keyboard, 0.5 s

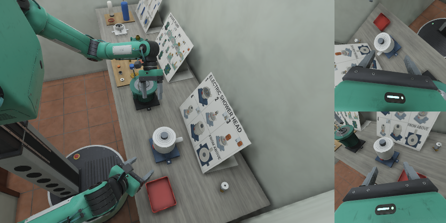R -78 710 255, 47 58 66, 81 0 -58, 76. L -52 654 566, 7 76 -65, -77 45 45, 86. Base. Camera 915, 2 81 59, 100 -3 0

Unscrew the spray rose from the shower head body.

R> d4 f3 s3 q1 L> d33 f26 s80 i24 e42 l20 x26
